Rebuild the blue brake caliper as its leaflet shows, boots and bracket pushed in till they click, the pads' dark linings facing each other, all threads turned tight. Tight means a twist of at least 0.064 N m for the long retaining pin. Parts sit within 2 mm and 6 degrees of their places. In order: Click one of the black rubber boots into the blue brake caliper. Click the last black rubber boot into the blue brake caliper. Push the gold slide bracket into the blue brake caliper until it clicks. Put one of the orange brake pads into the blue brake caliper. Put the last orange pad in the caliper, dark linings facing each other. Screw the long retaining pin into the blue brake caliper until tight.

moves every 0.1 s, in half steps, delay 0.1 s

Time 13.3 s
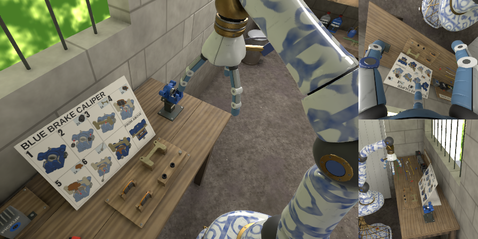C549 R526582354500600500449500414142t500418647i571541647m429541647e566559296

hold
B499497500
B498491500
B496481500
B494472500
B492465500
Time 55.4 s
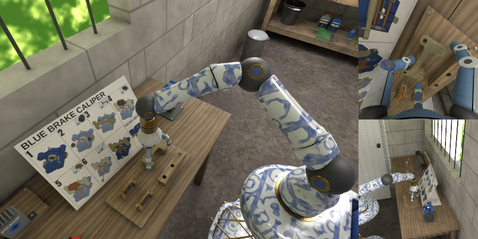C549 R481678367500600500586500449099t500483647i568539647m432539647e557586376

hold
hold
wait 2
Rt500503500i498499500m502499500
Rt500505500i496498500m504498500
Rt500505500m504498500
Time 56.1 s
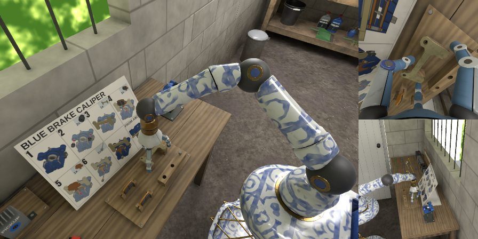C549 R481680367500600500586500449098t500484647i567538647m433539647e556587377

Rt500505500i496498500m504498500
Rt500505500i497498500m504498500
Rt500501500i497498500m504498500
Ri501501500m504498500
Rm504498500
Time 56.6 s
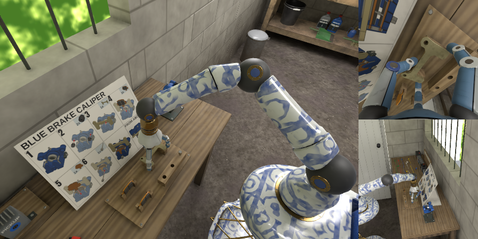C549 R481680367499600500586500449085t500489647i563536647m441535647e556587377

Rt500506497i493496501m505497501
Rt500511495i484491502m513492502
Rt500515492i478488502m520488502
Ri480489502
Rt500513493
hold
Ri480490502m519490501
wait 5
Rt500512494i480491502
Re495484485
Re488466465
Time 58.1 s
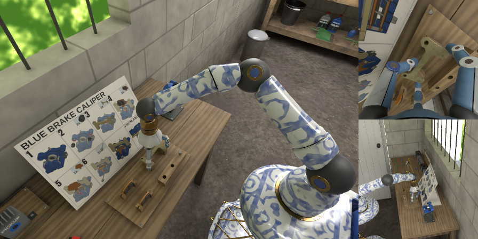C549 R481680367500600500586500449080t500492646i561534647m442533647e556587377

R501500499e485460454
Re483464453
Re483470453
R501498499e485476457
R500494500e491486474
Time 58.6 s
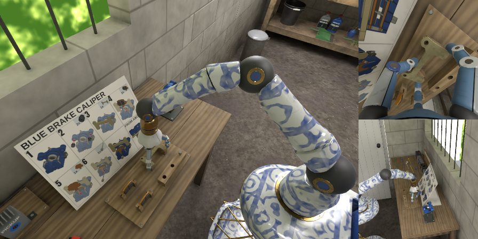C549 R481680367500600500586500449080t500492646i561534647m442533647e553578366

R500490500
R500484500
R500476500
R500466500
R500458500t499510494i480491502m520491501
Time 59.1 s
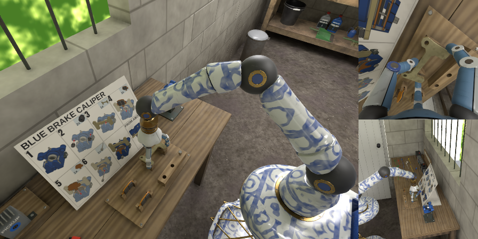C549 R481677367499600500586500449080t500492646i561535647m442533647e552575362

R500450500
R510446509503500505500
R540450536516500525500
R567458563528500544500
R585468576533500553500
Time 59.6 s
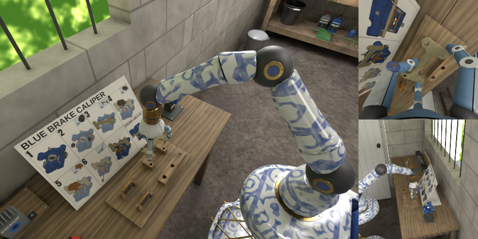C549 R483665371492600505585510449080t500493645i561535647m442533647e561565361

R579478571531500549500t499509496m520492501
R556486548522500536500
R531490531514500523500
R523494526511500518500
R524496524509500516500
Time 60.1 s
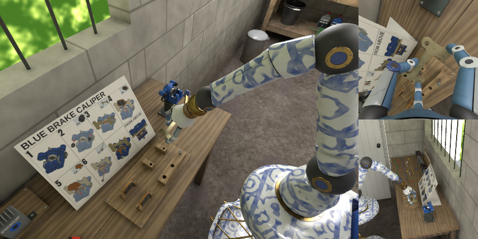C549 R499659387455585527573552456080t500493646i561535647m442533647e580548348

R525494523509500516500
R524490533514500523500
R533482562525500538500
R539476588533502551500
R540474603537504557500
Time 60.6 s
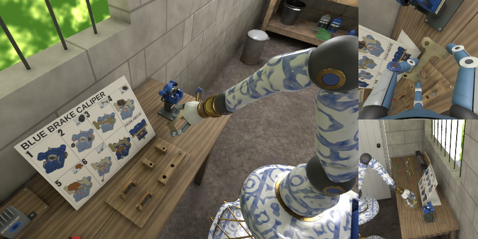C549 R506657396437569536559573464080t500493646i561535647m442534647e572548335

R534478603537502557500
R528480595534500552500t499508496i479491502
R519484584528502547500
R506490565522502536500
R495494544513500522500
